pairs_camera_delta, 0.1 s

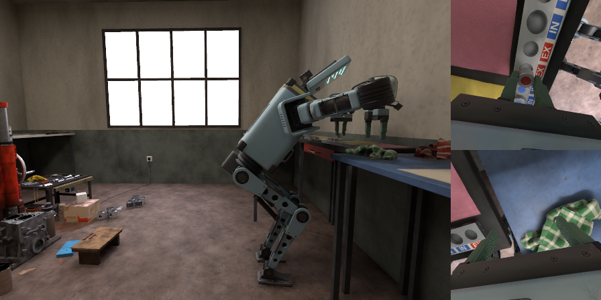R 695 -66 1042, 0 99 11, -9 11 -99, 110. L 703 -100 1369, 0 99 11, -100 -1 4, 29. Base. Camera 921, 0 -99 -11

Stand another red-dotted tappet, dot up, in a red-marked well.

L: position x=+0 y=+11 z=+2 grip=-4 | base forward=+0 left=+0 turn_left=+0.0
